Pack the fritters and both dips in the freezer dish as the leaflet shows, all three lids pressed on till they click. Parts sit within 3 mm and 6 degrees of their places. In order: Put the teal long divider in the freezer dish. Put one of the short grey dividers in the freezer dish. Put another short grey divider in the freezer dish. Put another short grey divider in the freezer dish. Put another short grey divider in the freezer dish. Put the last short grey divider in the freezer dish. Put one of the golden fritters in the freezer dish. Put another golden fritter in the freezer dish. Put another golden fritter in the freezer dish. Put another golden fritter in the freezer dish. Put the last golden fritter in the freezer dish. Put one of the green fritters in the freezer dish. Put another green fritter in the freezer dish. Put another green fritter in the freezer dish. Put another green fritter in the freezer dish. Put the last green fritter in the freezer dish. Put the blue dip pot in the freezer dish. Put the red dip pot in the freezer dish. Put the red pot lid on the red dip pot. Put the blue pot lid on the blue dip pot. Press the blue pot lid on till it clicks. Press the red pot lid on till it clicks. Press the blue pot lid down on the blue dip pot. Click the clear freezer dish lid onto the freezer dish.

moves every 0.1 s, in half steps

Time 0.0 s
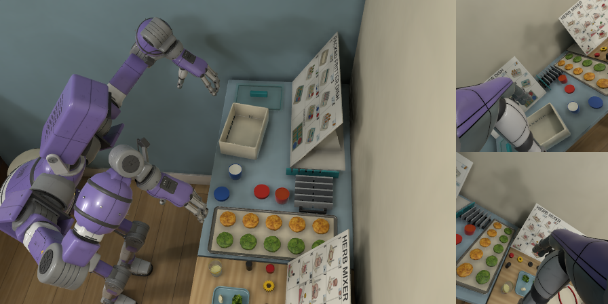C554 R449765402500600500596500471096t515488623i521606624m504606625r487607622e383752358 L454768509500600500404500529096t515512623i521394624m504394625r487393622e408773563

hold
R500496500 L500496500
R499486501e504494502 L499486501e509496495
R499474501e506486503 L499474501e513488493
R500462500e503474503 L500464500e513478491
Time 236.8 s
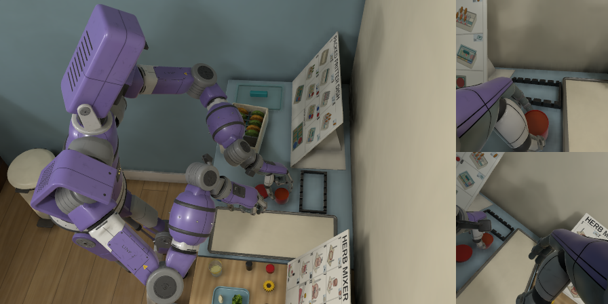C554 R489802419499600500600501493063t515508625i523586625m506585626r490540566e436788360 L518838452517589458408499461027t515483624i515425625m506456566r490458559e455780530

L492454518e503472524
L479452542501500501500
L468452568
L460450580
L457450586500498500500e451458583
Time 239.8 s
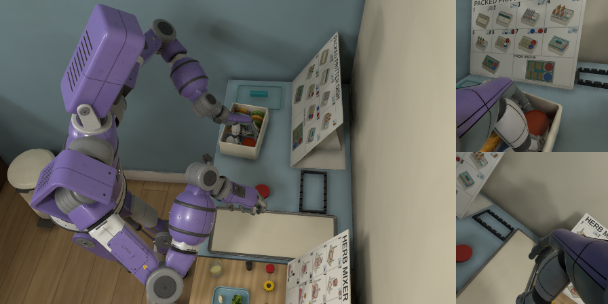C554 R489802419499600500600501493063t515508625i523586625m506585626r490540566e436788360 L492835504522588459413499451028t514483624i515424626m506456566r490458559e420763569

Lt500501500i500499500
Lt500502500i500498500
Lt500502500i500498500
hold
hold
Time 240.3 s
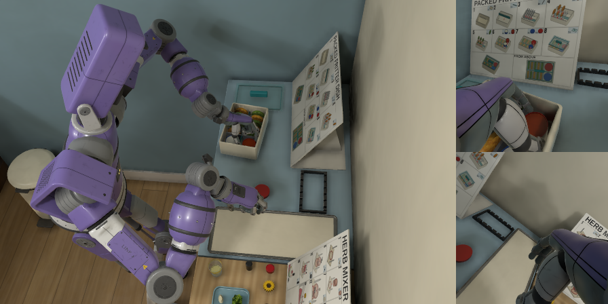C554 R489802419499600500600501493063t515508625i523586625m506585626r490540566e436788360 L492835504522588459413499451031t514485624i515422626m506456566r490458559e420763569

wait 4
L500498500
L500486500
L500468500i500499500e501480504
Re500494494 L500448500m500500503r500501503
L501440499m500500505r500501505
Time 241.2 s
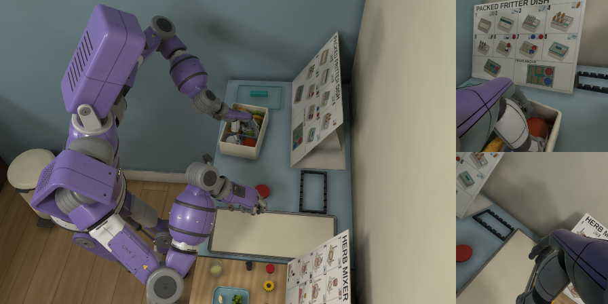C554 R489802419499600500600501493063t515508625i523586625m506585626r490540566e436788359 L492829505522588459413499451032t514486624i515421626m506456567r490459560e420759570

L501456499m500500506r500501505
Lm500500505
Lr500500502
L500500500
L502500493500502500500t500503500i500497500
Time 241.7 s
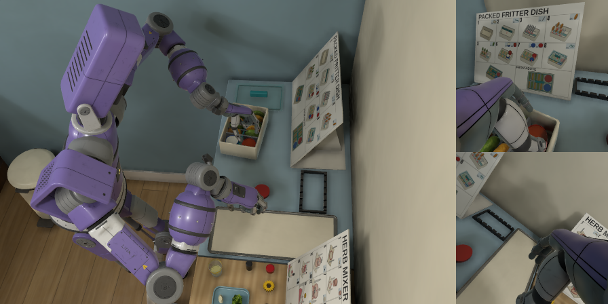C554 R489802419499600500600501493063t515508625i523586625m506585626r490540566e436787359 L493823504522588459413499451032t514486624i515421626m506456574r490460566e419757571

L510496458500516500500t500508500i500492500
L519494417503530500500
L524506393503538500500t501505500
L524524391501538499500
L524536393500534500500e570538446
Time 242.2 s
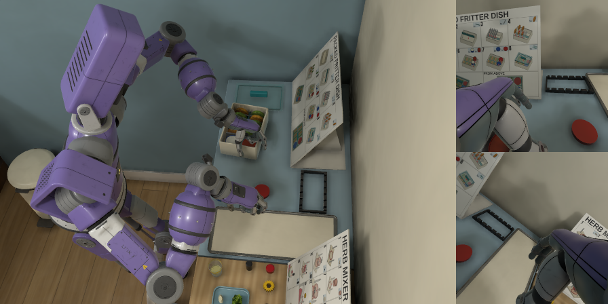C554 R489802419499600500600501493063t515508625i523586625m506585626r490540566e436787359 L497825484512589456404500474044t515494624i515413626m506456574r490460566e431764563

L522540398500528500500e569538439
L521538402500516500500e562540435
L516534409e552544433
L509520442e530528456
hold
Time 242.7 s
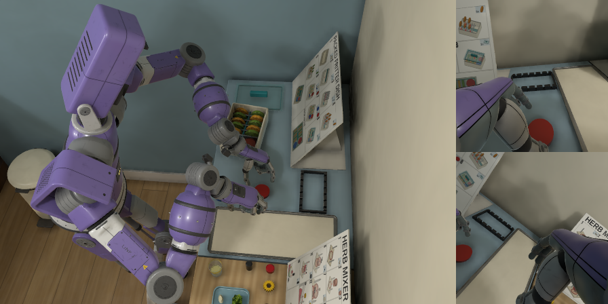C554 R489802419499600500600501493063t515508625i523586625m506585626r490540566e436787359 L501834461505589455401499487044t515494624i515413626m506456574r490460566e446773548

L501500501
hold
L500504500
L500522500500502497500
L501542501
